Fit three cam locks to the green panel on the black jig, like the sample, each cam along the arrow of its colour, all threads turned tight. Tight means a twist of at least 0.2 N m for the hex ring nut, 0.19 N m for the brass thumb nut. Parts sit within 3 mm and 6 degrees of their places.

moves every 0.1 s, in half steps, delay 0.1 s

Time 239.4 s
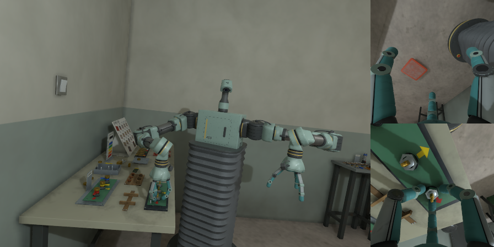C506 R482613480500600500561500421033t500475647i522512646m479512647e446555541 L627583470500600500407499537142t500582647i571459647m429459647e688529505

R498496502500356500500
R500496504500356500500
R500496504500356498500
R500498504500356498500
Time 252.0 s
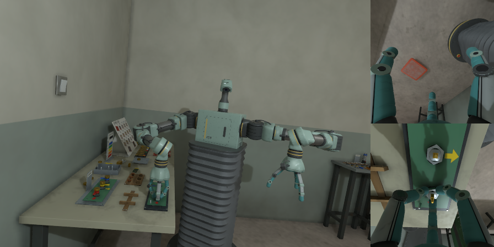C506 R481613480500600500592500461018t500483646i515508646m486510646e444550540 L627583470500600500407500537142t500582647i571459647m429459647e688528505

Rt500517492i478490487m520485487
Rt500501500i499500500m501500500
Rt500499500i501501500m499501500
R500498502t500498500i502501500m498501500
Rt500497499i503502499m498502499
Rt500497499m497502499
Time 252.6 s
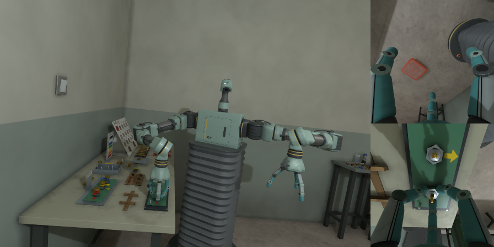C506 R481613480500600500592500461023t500480647i517509646m483511646e445550540 L627583470500600500407499537142t500582647i571459647m429459647e688528505

hold
Ri502501500m498501500
R500486504t500499501i502502501m498500501
R500464504t500498501
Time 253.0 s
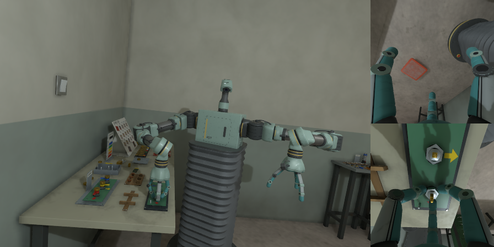C506 R482613480500600500592500461029t500478646i520510646m481513646e445550540 L627583470500600500407499537142t500582647i571459647m429459647e688528505

R500446502
R500440502
R500452502
hold
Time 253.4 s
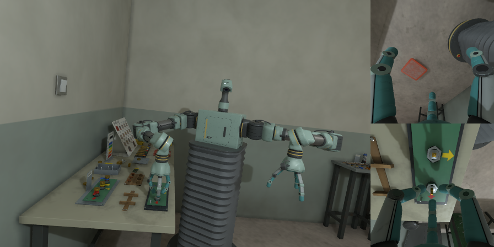C506 R482606480500600500592500461032t500476647i521512647m479513646e444546540 L627583470500600500407499537142t500582647i571459647m429459647e688528505

R498488502
hold
hold
R500498504
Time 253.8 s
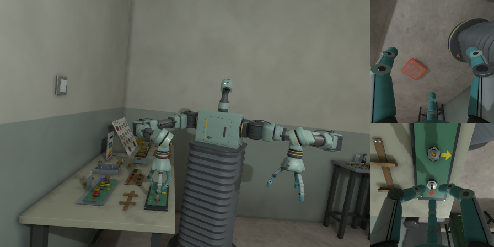C506 R481603480500600500592500461032t500476647i521512647m479513646e443544540 L627583470500600500407500537142t500582647i571459647m429459647e688528505

Rt500497501i503502501m497501501
Rt500483504i514509504m485508504
Rt500464505i532519505m468518505
Rt500455501i542525500m458524500
Rt500462497i536521496m464521496
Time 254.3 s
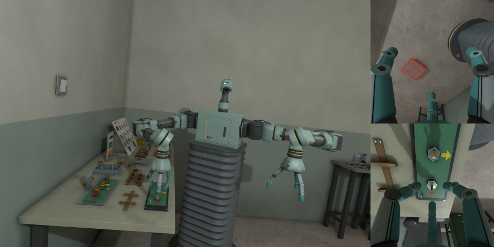C506 R481603480500600500592500461065t500458651i535520651m465520651e443544540 L627583470500600500407499537142t500582647i571459647m429459647e688528505

Rt500476495
Rt500488496
hold
hold
